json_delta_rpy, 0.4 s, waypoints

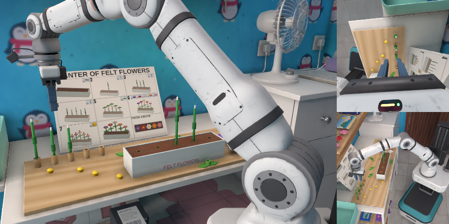R 590 -381 210, 0 0 -100, 42 -91 0, 24. Base. Camera 269 420 454, -2 -95 -31, -100 2 1

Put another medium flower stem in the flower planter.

{"arm": {"position": {"x": 61.5, "y": 15.1, "z": -10.2}, "rotation": {"roll": 0.0, "pitch": -0.3, "yaw": 0.0}}}
